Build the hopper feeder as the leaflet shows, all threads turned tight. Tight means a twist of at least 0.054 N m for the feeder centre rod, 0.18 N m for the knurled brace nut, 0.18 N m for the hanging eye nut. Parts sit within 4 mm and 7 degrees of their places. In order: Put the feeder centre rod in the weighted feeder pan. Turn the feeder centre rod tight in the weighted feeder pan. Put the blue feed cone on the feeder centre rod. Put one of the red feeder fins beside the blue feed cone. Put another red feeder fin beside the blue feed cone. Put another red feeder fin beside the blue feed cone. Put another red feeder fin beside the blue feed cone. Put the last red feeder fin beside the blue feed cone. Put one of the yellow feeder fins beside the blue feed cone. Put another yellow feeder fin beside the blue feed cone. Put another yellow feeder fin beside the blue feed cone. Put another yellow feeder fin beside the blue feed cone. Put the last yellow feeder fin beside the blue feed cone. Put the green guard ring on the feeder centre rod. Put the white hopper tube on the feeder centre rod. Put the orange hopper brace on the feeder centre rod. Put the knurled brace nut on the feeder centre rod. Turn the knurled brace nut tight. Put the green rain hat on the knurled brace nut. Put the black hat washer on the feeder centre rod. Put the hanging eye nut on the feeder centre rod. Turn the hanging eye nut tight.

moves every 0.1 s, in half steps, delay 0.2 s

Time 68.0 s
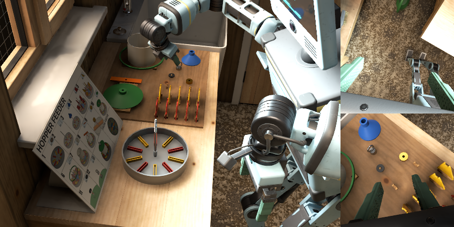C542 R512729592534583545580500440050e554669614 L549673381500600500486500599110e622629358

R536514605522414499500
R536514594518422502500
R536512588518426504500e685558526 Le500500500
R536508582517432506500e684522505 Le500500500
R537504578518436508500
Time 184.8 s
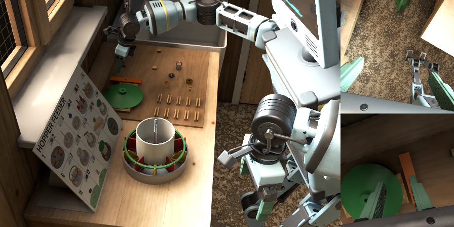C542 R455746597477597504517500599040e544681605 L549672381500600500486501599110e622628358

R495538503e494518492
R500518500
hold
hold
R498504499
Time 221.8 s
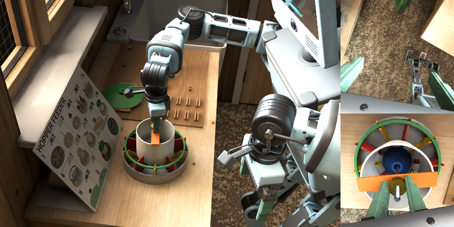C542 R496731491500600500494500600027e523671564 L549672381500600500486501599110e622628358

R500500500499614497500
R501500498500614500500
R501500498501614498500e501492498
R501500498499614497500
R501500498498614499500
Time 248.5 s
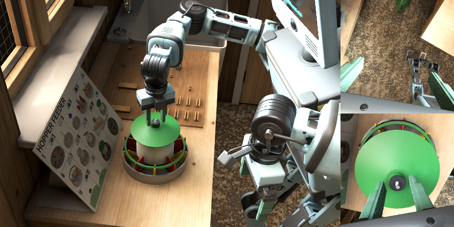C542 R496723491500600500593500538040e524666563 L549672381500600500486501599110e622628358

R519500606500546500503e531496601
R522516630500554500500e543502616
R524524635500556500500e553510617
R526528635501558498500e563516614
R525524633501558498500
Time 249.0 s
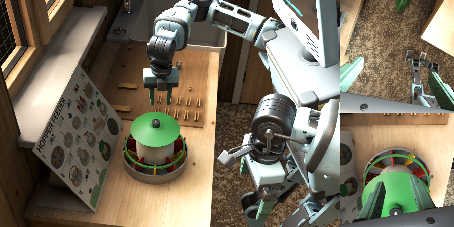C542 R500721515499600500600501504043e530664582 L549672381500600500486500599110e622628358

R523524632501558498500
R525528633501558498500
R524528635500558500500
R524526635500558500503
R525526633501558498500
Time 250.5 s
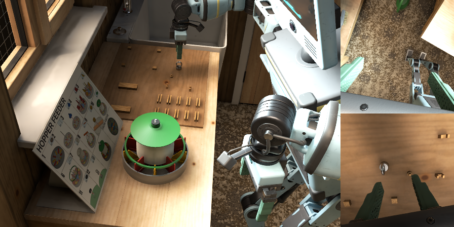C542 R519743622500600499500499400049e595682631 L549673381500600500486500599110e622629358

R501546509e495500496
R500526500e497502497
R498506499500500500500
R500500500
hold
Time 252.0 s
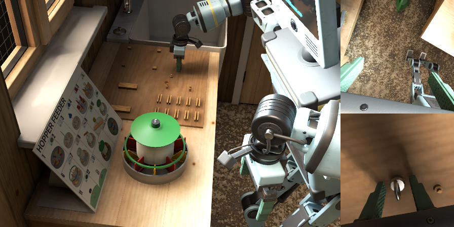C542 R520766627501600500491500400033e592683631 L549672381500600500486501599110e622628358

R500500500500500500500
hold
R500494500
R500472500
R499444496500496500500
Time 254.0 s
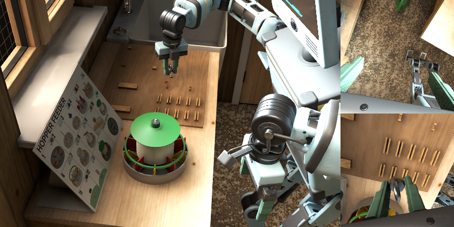C542 R508724558500600500590500544025e561671619 L549672381500600499486501599110e622628358

R478462379499392502500e426470418
R479472381500392500500e429480411
R479482379500392500500e433488404
R478492379497394501500e441494400
R477494380497394501500e450498399
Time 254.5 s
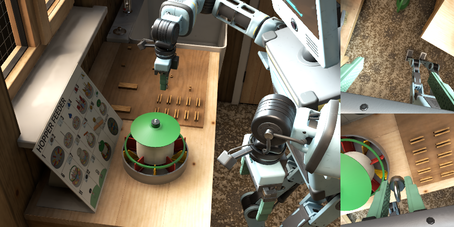C542 R502715525501600501511499599025e539663596 L549673381501600499486501599110e622628358

R479500385499396502500e457504397
R480504396499406502500e467506404
R485512425499434502500
R492516455497460501500
R496512482498482499500
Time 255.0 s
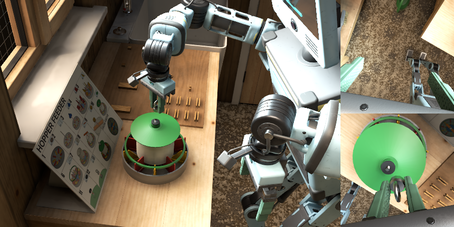C542 R497715495500600500427500569025e526663569 L549673381500600499486501599110e622628358

hold
R499500502
hold
hold
R499504502
R499510502
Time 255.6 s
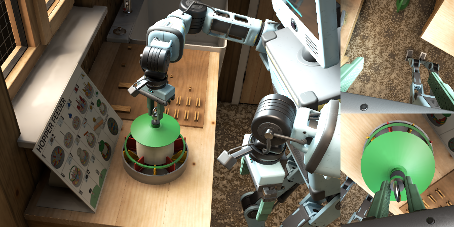C542 R496717491501600500420501559025e524665563 L549672381500600500486501599110e622628358

R499512502
R500512500
R500512500
R500512500
R500510500
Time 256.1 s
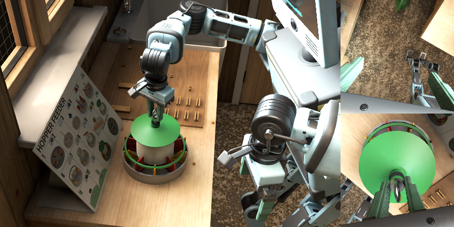C542 R496719491500600500420500560025e524666563 L549672381500600500486501599110e622628358

R500500500
hold
hold
hold
hold
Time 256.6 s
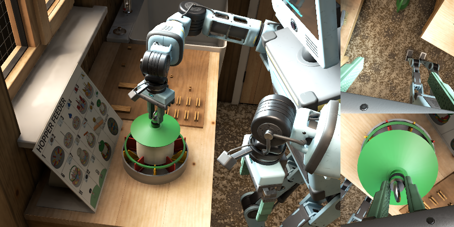C542 R496721491501600500420500560025e524667564 L549673381501600500486501599110e622628358

hold
hold
R500500500
R500502500
R500506500
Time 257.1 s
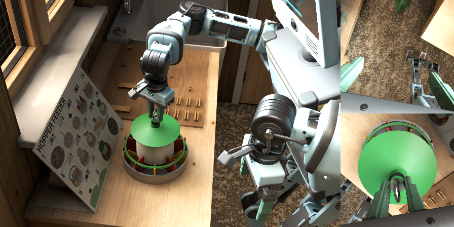C542 R496720491501600500420501560025e524667564 L549672381500600500486501599110e622628358

R500510500
R500510500
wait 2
R500504500500548500500
R500504500500596500500e500496500
R500504500500616500500
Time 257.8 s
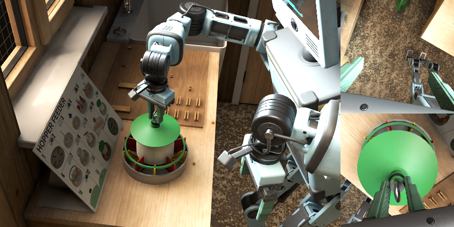C542 R496721491500600500420500560025e524668564 L550672381500600500486501599110e622628358

R500504500500618500500e501490498
R500504500501620498500
R500504500501620498500e501488496
R500504500501620498500
R500504500501620498500
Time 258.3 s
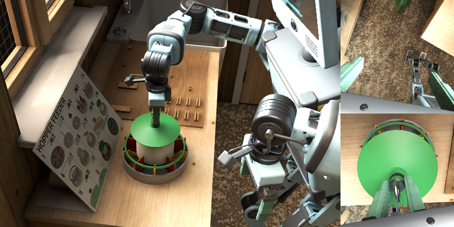C542 R496721491500600500506500600025e524666564 L550672381500600500486500599110e622628358

R500504500501618498500e501488496
R498504499501618498500
R500504500501618498500
R500504500501620498500e503490499
R500504500501618498500
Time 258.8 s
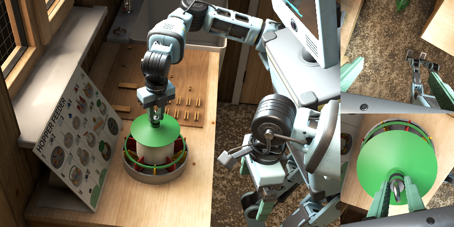C542 R496721491500600500592500540025e525663563 L550672381500600500486501599110e622628358

R498504499501618498500e503486497
R498504499501620498500
R498504499501618498500e504482495
R498504499499618497500
R498504499498618499500
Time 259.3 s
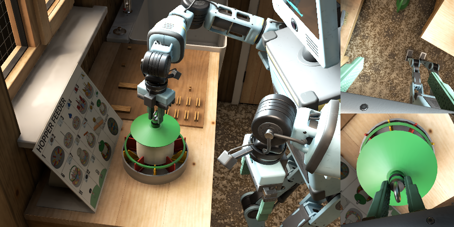C542 R496721491500600500577501436025e525660562 L550672381500600500486501599110e622628358

R498504499500620500500e504486499
R498504499500620500500
R498504499498618499500e505482497
R498504499498618499500
R498504499500618500500e505480491
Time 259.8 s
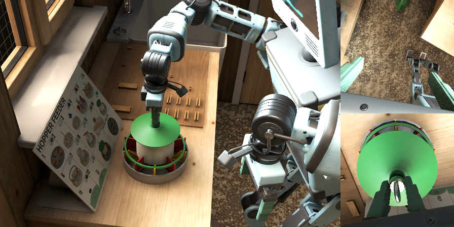C542 R496721491500600501478500402025e526655561 L550672381500600500486501599110e622628358

R498504499500618500500
R500504500500618500500e506482496
R500504500500612500500e505478491
R500504500500570500500
hold
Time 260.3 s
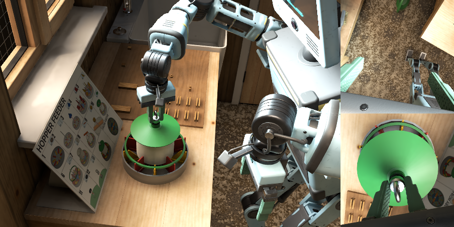C542 R496721491500600500403500474025e528650560 L550672381500600499486501599110e622628358

R498504499498504499500
hold
R500500500500500500500
hold
hold
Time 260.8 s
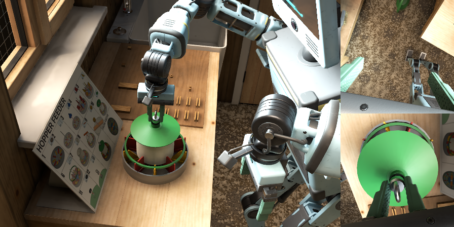C542 R496721492500600500400500506025e529648560 L550672381500600500486501599110e622628358

hold
R500500500500498500516
hold
hold
hold
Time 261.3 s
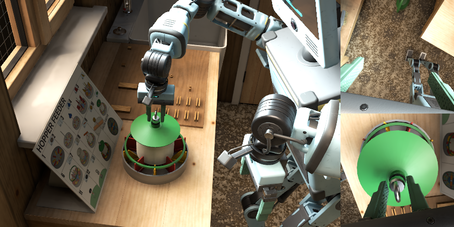C542 R496721491500600500400500505039e529648560 L549672381500600500486501599110e622628358

R500500500500498500500
R500502500500462500500
R498504499500418500500
R498504499500394500500e494520506
R500502500500388500500
R500500500499386502500e494518504
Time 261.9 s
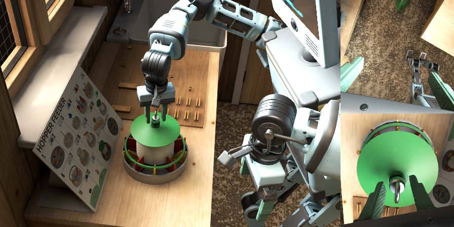C542 R496722491500600500406500466041e528651560 L549672381500600500486501599110e622628358

R500500500499386502500
R500500500500386500500e496516505
R500504500502386501500
R500500500499388502500e497512503
R500498500500386500500
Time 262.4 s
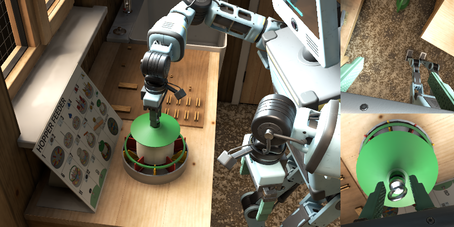C542 R496722491500600500483500401041e526655562 L549673381501600500486501599110e622628358

R500500500500386500500
R500502500500388500500e497514503
R499500502499388502500
R500500500499386502500
R500500500499386502500e497512501
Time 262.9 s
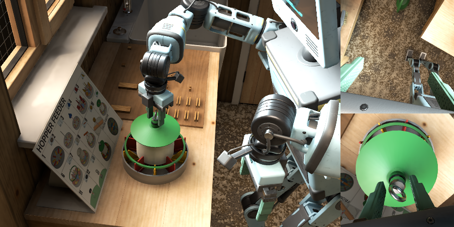C542 R496722491501600500578500437041e525660563 L549673381501600500486501599110e622628358

R500502500502386501500
R501500498500386500500e499504497
R501500498500386500500
R500498500499388502500
R499500502499388502500e499512504
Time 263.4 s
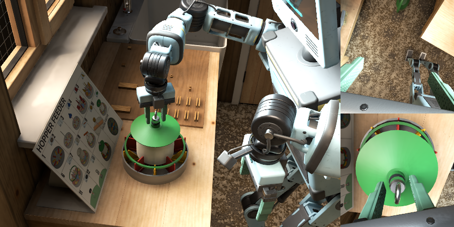C542 R496722491501600500593500537041e525663563 L549672381500600500486501599110e622628358

R499502502499386502500
R500500500500386500500e498508499
R500502500500386500500
R500500500499388502500e499506502
R500500500499386502500
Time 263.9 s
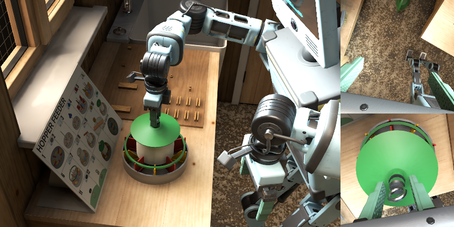C542 R496722491500600500513500599041e524666563 L549673381501600500486501599110e622628358

R500498500499388502460
R500502500500424500500e500504500
R500500500500470500500
hold
R500500500500504500500
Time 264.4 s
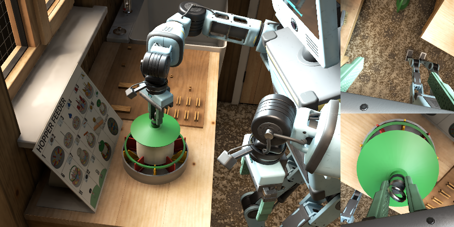C542 R496722491500600500433500575025e524668564 L549672381500600500486501599110e622628358

R500500500500540500500
R500500500500584500500
R500500500500608500500e501490498
R500500500501614498500
R500500500501616498500e501490498
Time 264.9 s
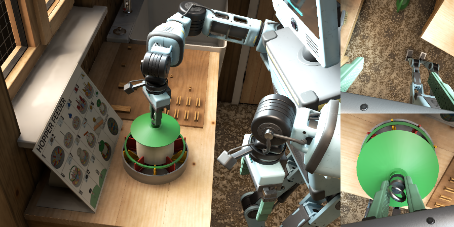C542 R496722491500600500468500595025e524668564 L549672381500600500486501599110e622628358

R500500500501616498500
R500500500501614498500e501488496
R500500500501614498500
R500500500501616498500e503486499
R500500500501616498500
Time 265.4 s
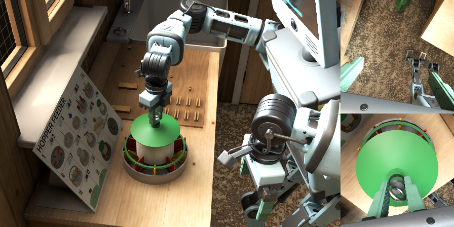C542 R496722491500600500567500574025e524665563 L549672381500600500486500599110e622628358

R500500500501616498500
R500500500501616498500e501490496
R500500500501616498500
R500500500501616498500e503484497
R498500499499616497500
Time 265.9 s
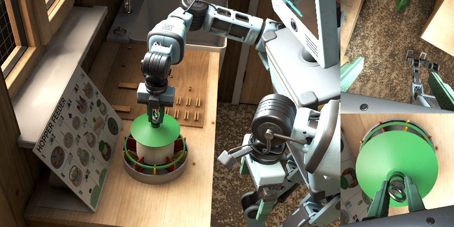C542 R496722491500600500597500476025e525662563 L549672381500600500486501599110e622628358

R498500499499614497500e504484499
R498500499499614497500
R498500499500616500500
R498500499500616500500e505482497
R498500499498616499500
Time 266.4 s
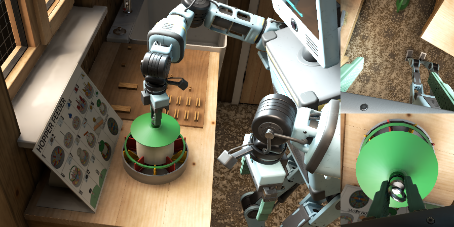C542 R496722491500600500525500403025e526658562 L550672381500600500486501599110e622628358

R498500499500616500500
R498500499500614500500e504484495
R498500499498614499500
R498500499500614500500e507476492
R498500499501616498500
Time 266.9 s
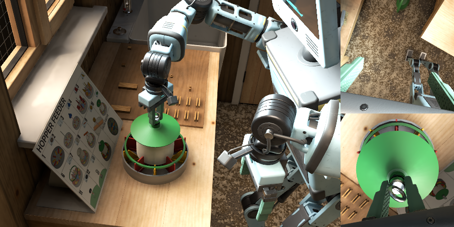C542 R496722491500600500427500432025e527654561 L550673381500600499486501599110e622628358

R500500500501612498500
R500500500500576500500e506482496
R500500500500532500500
hold
hold
